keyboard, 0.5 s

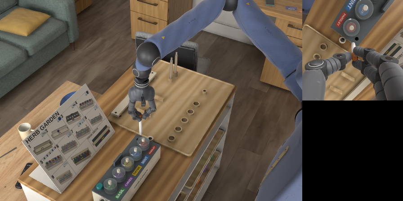R -40 1168 1151, -2 100 0, -100 -2 -5, 0, tips 0 -12 177, 15 10 178, -15 9 178. Base. Camera 1407, 0 68 73, 100 0 0

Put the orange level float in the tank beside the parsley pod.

> a11 f6 s14
